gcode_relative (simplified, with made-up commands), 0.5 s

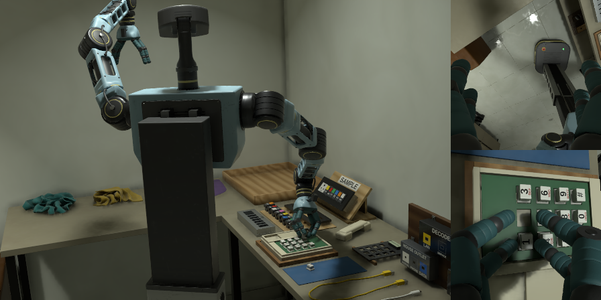R 386 -312 64, -58 -8 -81, -47 85 25, 21, tips 19 -19 131, 19 18 131, -19 18 130, -19 -18 131. L 470 347 710, 0 0 -100, 0 -100 0, 112, tips 19 66 131, 19 -66 131, -19 -66 131, -19 66 131. Base. Camera -1552 -482 836, 95 22 -22, 22 -97 -6

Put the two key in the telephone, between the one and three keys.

T1 G91 G1 X-91.2 Y-18.6 Z15.4 A-3.3 B-8.3 C6.9 S21.0
T2 G91 G1 X-0.4 Y-0.3 Z0.3
